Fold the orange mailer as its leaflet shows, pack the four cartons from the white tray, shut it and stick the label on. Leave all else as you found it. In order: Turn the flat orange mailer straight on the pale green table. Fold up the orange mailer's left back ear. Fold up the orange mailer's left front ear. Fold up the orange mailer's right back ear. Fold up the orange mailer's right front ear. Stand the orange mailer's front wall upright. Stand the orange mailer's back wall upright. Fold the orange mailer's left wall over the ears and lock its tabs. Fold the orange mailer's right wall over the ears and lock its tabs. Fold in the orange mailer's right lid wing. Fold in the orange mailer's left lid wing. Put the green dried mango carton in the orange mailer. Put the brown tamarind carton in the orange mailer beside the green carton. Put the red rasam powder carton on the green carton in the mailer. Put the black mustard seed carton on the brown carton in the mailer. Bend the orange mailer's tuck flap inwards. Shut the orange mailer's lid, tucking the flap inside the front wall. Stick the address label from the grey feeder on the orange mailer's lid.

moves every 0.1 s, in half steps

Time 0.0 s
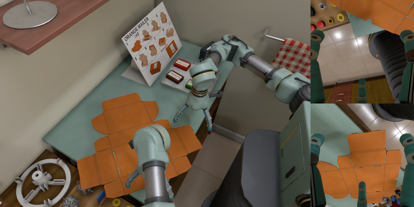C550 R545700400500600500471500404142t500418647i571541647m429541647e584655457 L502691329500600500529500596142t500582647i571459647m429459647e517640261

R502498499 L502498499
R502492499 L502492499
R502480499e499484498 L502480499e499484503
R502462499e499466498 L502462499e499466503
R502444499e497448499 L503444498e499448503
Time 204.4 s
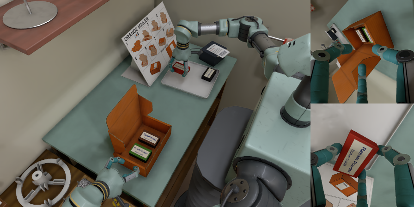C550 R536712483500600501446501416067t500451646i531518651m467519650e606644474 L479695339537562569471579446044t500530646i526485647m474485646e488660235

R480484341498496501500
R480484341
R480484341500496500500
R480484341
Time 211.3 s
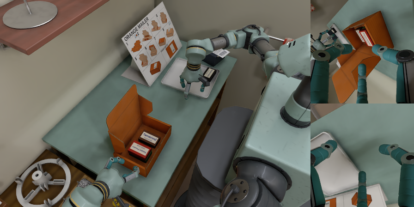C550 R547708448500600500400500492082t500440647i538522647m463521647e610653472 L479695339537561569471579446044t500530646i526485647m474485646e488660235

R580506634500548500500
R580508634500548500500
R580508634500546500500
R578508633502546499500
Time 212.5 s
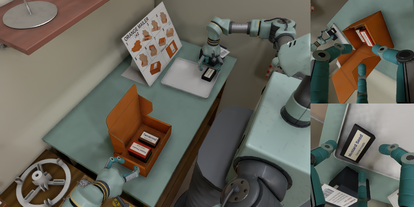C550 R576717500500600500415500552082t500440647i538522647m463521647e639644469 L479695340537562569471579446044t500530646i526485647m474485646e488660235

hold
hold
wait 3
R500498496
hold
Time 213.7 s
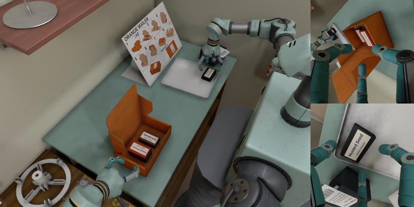C550 R576718500500600500415500553082t500440647i538522647m463521647e638645469 L479695339537562569471579446044t500530646i526485647m474485646e488660235

R492570502
R494564501e479524501
R498542501e484518500
Re491506501
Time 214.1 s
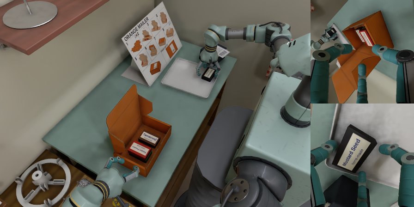C550 R575728500500600500415500553082t500440647i538522647m463521647e635649470 L479695339537562569471579446044t500530646i526485647m474485646e488660235

hold
hold
hold
hold
Rt500511500i495497500m504497500
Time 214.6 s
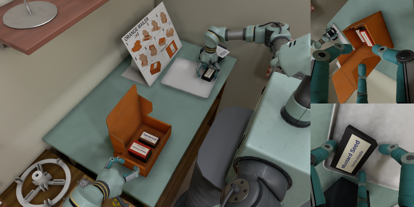C550 R575729500500600500415500553082t500440647i538522647m463521647e635649470 L479695339537562569471579446044t500530646i526485647m474485646e488660235

Ri497498501m503498501
hold
Rt500505500i497498501m503499501
Rt500502500i497498501m503499501
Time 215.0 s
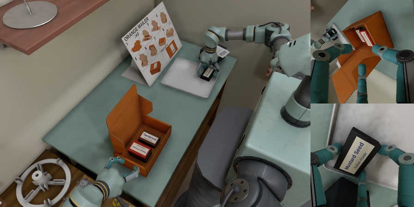C550 R575729500500600500415500553070t500450647i535520648m466520648e635649470 L479695339537562569471579446044t500530646i526485647m474485646e488660235

Rt500503499
Rt500503499i497498501m502498501
Rt500504499m502497501
Ri498498501
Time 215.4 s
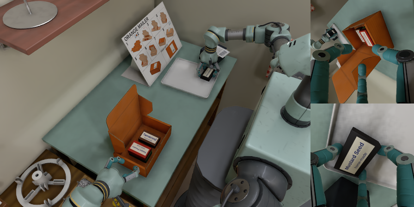C550 R575729500500600500415500553067t500451646i532519649m468519649e635649470 L479695339537562569471579446044t500530646i526485647m474485646e488660235

Rt500504500i498497501m501496501
Rt500504501m501495501
Ri499496501
hold
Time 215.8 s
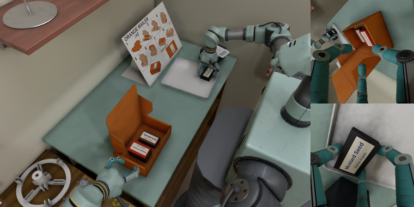C550 R575729500500600500415500553066t500451647i532519650m468518650e635649470 L479695339537562569471579446044t500530646i526485647m474485646e488660235

hold
R501454495
R496414486500496500500
R479396459500486500500
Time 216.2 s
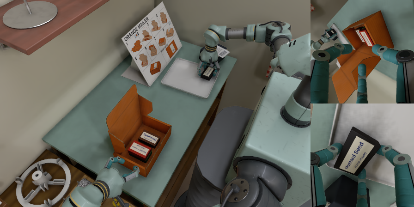C550 R575725500500600500415500552066t500451647i532518651m468518651e636647470 L479695340537562569471579446044t500530646i526485647m474485646e488660235

R461408425500472500500
R445436395500460500500
R435458378500452500500
R429474368500448500500
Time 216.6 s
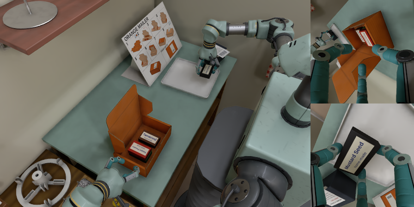C550 R568713488500600500407500537066t500451647i532518651m468518651e636645470 L479695339537562569471579446044t500530646i526485647m474485646e488660235

R429482365500446500500
R428484363500446500500
R430484362500446500500
R428484363498448501500
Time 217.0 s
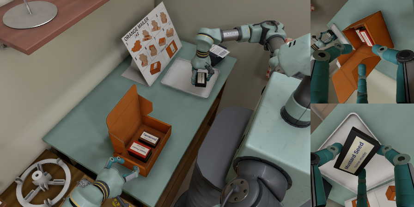C550 R557711467500600501400500510066t500451647i532518651m468518651e627649472 L479695339537562569471579446044t500530646i526485647m474485646e488660235

R428484363498448501500
R429486365498446501500
R429486365500446500500e374522497
R429484365500446500500e365518491
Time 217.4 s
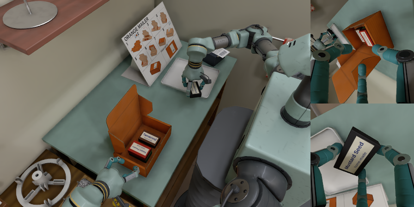C550 R546709447500600500402500482066t500451647i532518651m468518651e611653472 L479695339537562569471579446044t500530646i526485647m474485646e488660235

R429484365500446500500e356512483
R431484364499446498500
R429484365500448500500
R428486363498448501500
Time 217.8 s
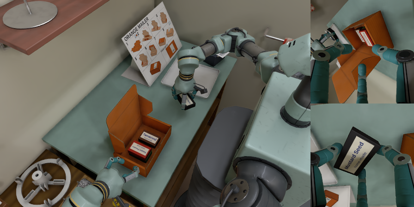C550 R534707427500600500411500455066t500451647i532518651m468518651e590655469 L479695339537562569471579446044t500530646i526485647m474485646e488660235

R427486364498448501500
R426490367498446501500
R423492369500446500500
R413498380500448500500
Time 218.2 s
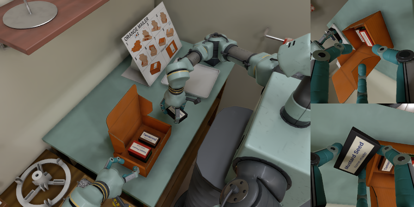C550 R523706406500600500426500432066t500451647i532518651m468518651e567656460 L479695339537562569471579446044t500530646i526485647m474485646e488660235

R399500393500452500500
R385508415498456501500
R377518437498460501500
R393548460499470503500
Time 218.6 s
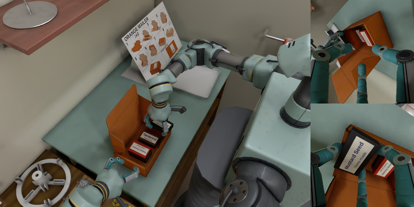C550 R506707392501600500445500416066t500451647i532518651m468518651e549654447 L479695339537561569471579446044t500530646i526485647m474485646e488660235

R420576476499478503500
R453588489
R479582496
R495556499
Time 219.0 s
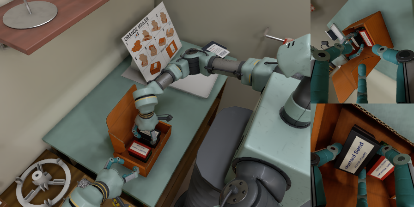C550 R495719389500600499453500412066t500451647i532518651m468518651e544660440 L479695339537561569471579446044t500530646i526485647m474485646e488660235

hold
hold
R503502501
hold
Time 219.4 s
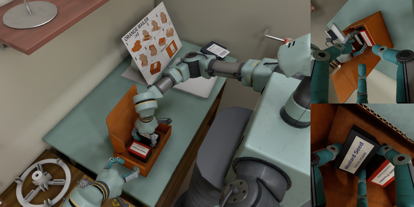C550 R495723388500600499453499412066t500451647i532518651m468518651e545663439 L479695339537561569471579446044t500530646i526485647m474485646e488660235

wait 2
R503498501t500490499i505503500m495503500
hold
Rt500490499i506503500m494503500
R503498501502500499500t500492499i503502499m497502499
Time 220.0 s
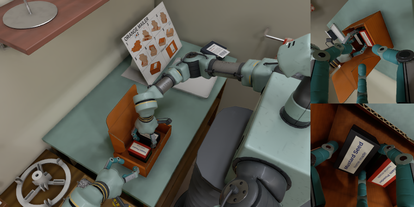C550 R495723388500600499453499412079t500441646i536521651m464520651e545663439 L479695339537561569471579446044t500530646i526485647m474485646e488660235

Rt500496500i503502499m498502499
Rt500500501m498502499
Rt500502501i503502499m498502499
Rt500502500m498502499
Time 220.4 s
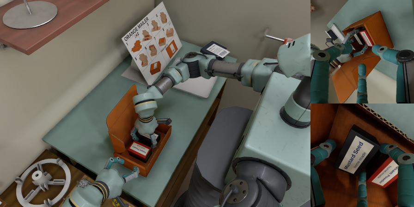C550 R495723388500600500453500412085t500439647i539523650m461522649e544662439 L479695339537561569471579446044t500530646i526485647m474485646e488660235

Ri503502499m498501499
Ri502501499m499500499
Rm500500499
Ri500500499
Ri499499499m501499499
Rm502499499
Ri498499499
Ri498499499
Ri498499499
R504498502i498499499
hold
